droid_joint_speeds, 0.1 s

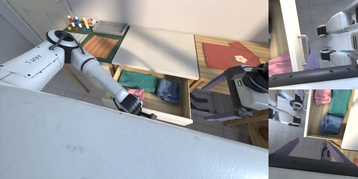R joints 108 68 -105 130 -85 83 -28, 352 -254 912, 5 5 -100, 100 0 5, 128. L joints 79 18 -119 125 -123 63 27, 238 18 717, 0 -15 -99, -100 1 0, 0. Torso joints 323. Base. Head 14 60. Camera 134 17 1275, 48 12 -87, 25 -97 0

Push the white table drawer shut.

[0.00, 0.00, 0.00, 0.01, 0.00, 0.00, 0.00, 0.00, 0.06, 0.04, 0.04, -0.17, 0.14, -0.07, -0.23, 1.00, 0.000, 0.000, 0.000, 0.00, 0.00, 0.00]
